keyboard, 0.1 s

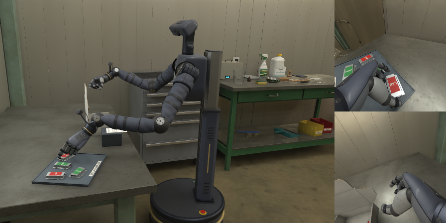R -506 407 1986, -9 57 -81, -99 0 11, 36, tips 15 12 125, 15 82 125, 6 44 75, -10 40 66, -21 39 60. L -479 593 1285, -50 84 20, 37 -1 93, 58, tips 15 3 124, 15 -97 125, 6 -43 74, -10 -40 66, -21 -40 59. Base. Camera 632, 1 27 96, 100 -3 0

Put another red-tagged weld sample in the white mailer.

L> a1 f5
